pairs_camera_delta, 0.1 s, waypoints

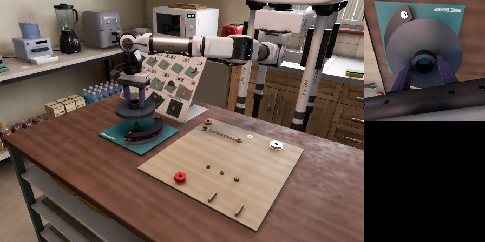R -176 -68 993, -2 89 46, -94 -18 30, 46. Base. Camera 536, 2 -89 -46

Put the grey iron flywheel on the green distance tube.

position x=+1 y=+0 z=+0 rotation rx=-0.1 ry=-0.4 rz=-0.1 grip=-10 | base forward=+0 left=+0 turn_left=+0.0
